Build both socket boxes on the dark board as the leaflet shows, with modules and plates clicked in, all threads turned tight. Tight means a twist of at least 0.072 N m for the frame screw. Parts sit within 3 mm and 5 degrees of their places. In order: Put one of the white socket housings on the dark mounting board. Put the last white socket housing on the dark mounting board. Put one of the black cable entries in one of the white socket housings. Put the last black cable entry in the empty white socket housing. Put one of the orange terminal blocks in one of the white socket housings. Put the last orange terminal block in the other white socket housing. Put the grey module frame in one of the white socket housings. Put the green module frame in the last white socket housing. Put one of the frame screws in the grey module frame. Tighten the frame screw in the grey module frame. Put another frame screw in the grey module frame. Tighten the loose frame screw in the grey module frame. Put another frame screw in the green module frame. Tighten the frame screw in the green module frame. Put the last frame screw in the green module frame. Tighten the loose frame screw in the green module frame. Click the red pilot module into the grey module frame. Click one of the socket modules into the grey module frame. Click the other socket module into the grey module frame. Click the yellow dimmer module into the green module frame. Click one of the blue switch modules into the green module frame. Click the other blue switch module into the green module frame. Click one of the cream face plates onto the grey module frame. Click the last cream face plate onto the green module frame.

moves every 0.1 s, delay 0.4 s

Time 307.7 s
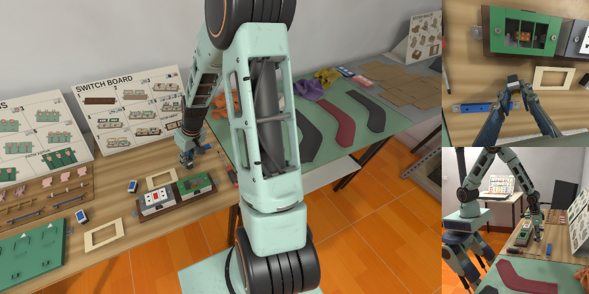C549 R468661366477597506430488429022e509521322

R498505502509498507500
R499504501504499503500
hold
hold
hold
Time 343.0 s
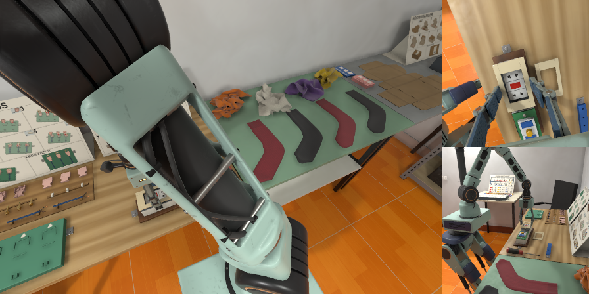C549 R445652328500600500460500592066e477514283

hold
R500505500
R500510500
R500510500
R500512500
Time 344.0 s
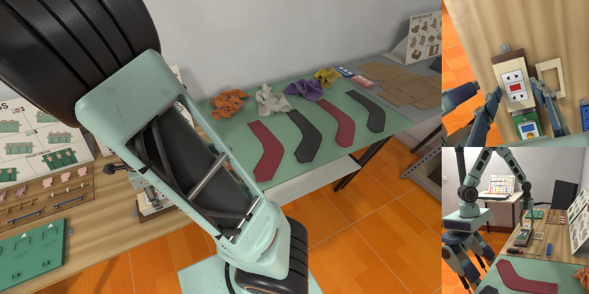C549 R445655328500600500461500592066e474515285

R500503500
R500500500
R500498500
hold
R500498500
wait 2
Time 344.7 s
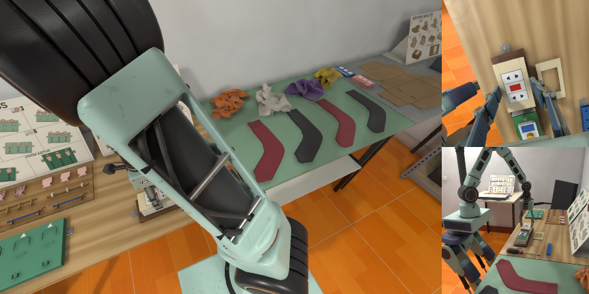C549 R445655328500600500461500592066e476515284

R500501500
R500503500499500501511
hold
R501501500500500500500
hold
R500499500
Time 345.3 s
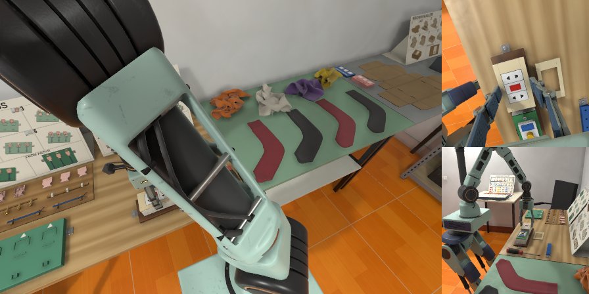C549 R445655328500600500461500592066e476515284

R500492500
R500484502
R499484512
R497488525500500500496
R495494540500500499500
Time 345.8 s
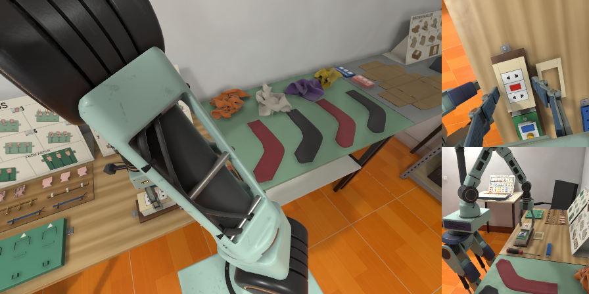C549 R446655328500600500461500592077e476515284

R494499548
R494504545
R496507535501499500500
R498514519
R499520506
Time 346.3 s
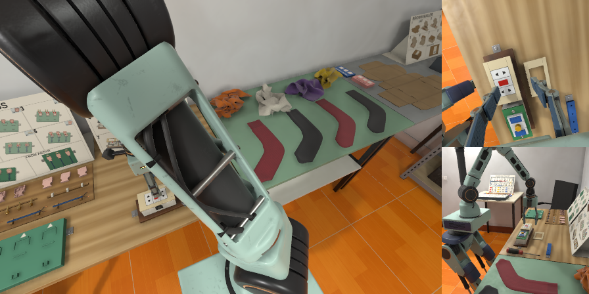C549 R444648338500600500461500592073e477515287

R500522501
R500520499
R500513500
hold
R500500500
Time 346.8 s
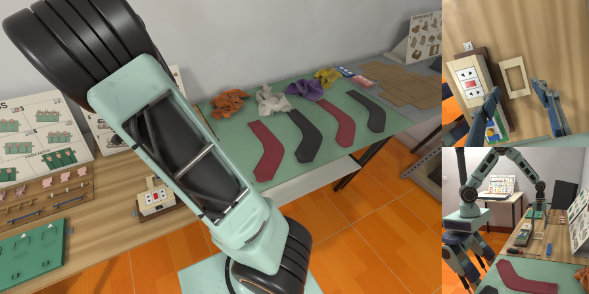C549 R443654353501600500460501592073e470523297

hold
R500501500
R500508500
R500515500500501500500
R500519500
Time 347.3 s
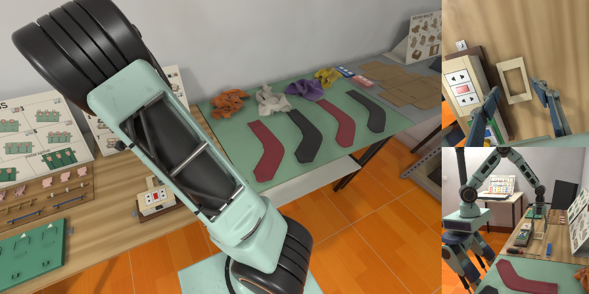C549 R443660353500600500460500592073e468525299

R500517500
R501511500
R500504500500500500460
R500500500500500500460
R500499500500500500460
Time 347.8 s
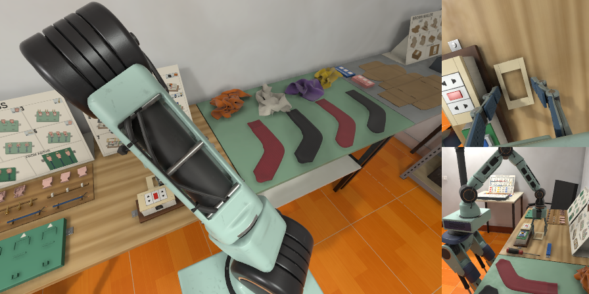C549 R443666353501600500461500592073e466528301

R500500500500500500490
R500500500500500500490
R500500500500500500490
R500498500
R500488500
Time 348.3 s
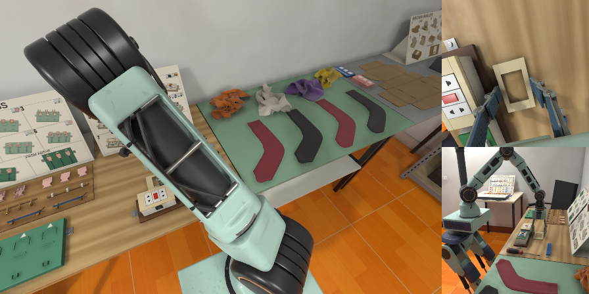C549 R443668353501600500460500592066e465530302

R501475500
R502460499
R507451497
R522455492
R539468487
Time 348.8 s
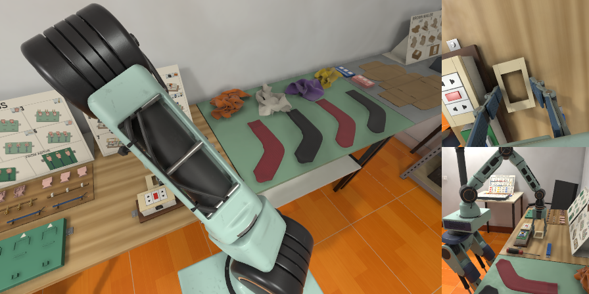C549 R443665353500600500461500592066e466529301

R551484483499499500500
R555496482
R552506482499499499500
R544513485
R528519491
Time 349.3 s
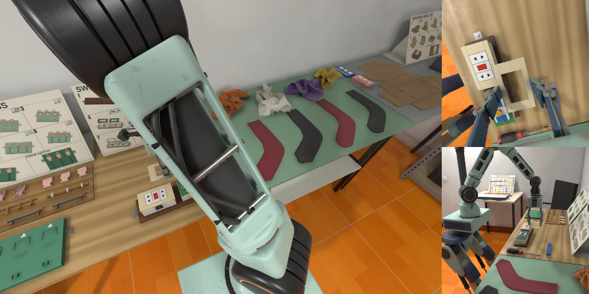C549 R455644349500600501460499592066e480515291

R511520497
R502513499500499499500
hold
R500500500
hold
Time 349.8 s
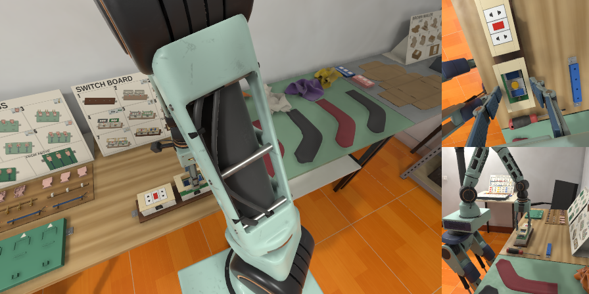C549 R476650342500600500459500591066e491509290

hold
R500502500
R500504500
R500506500
R500506500
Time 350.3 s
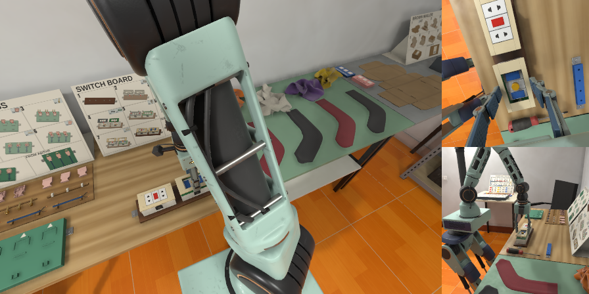C549 R476652342500600500458501591066e490510292

R500504500
hold
hold
R500505500
R500510500
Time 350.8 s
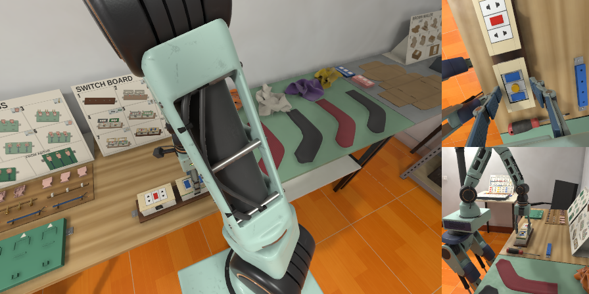C549 R476654342500600499459501591066e488512294

R501511500
R500512500
R500513500
hold
hold
